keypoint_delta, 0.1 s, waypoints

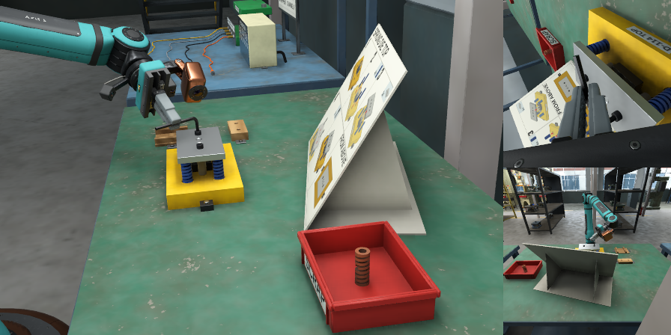R -174 342 1086, 48 50 -72, -28 87 42, 6. Camera 465, -2 38 92, 100 6 0

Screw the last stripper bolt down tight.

R491500486523506523524497517
